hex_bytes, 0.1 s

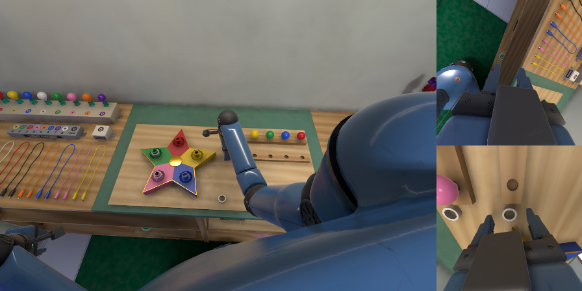R 36 793 504, 0 100 0, 13 0 -99, 72. L -535 656 94, -33 91 24, -19 -31 93, 39. Base. Camera 1618, 0 83 56, 100 0 0

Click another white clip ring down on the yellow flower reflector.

8007FE80C800800800A97800800800800800800956800800800
